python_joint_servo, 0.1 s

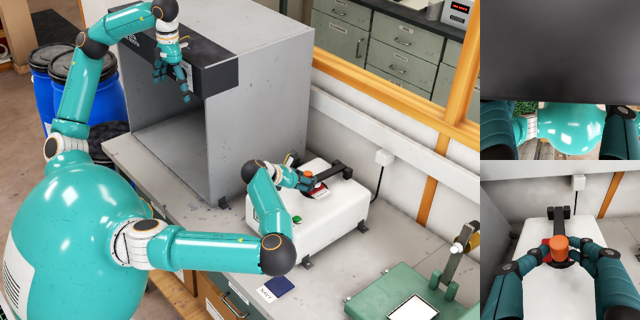R joints 103 86 -70 127 -135 68 -11, 597 -241 195, 86 0 -51, 0 -100 0, 28, tips 0 -25 146, 12 20 147, -12 20 147. L joints 164 55 -89 77 -40 115 -24, 361 90 439, 0 0 -100, 0 -100 0, 126, tips 0 75 145, 12 -74 147, -12 -74 147. Torso joints 425. Camera -303 -1089 1191, 49 63 -60, 79 -61 -1
right.servo_j([1.798, 1.493, -1.220, 2.215, -2.351, 1.184, -0.188])
right.gripper.move(0.028)
right.move_thumb(0.000, -0.025, 0.146)
right.move_index(0.012, 0.020, 0.147)
right.move_middle(-0.012, 0.020, 0.147)
left.servo_j([2.868, 0.961, -1.550, 1.352, -0.694, 2.009, -0.413])
left.gripper.move(0.126)
left.move_thumb(0.000, 0.075, 0.145)
left.move_index(0.012, -0.074, 0.147)
left.move_middle(-0.012, -0.074, 0.147)
torso.move(0.425)

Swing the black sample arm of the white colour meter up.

right.gripper.move(0.005)
right.move_thumb(0.000, -0.011, 0.139)
right.move_index(0.012, 0.005, 0.141)
right.move_middle(-0.012, 0.004, 0.141)
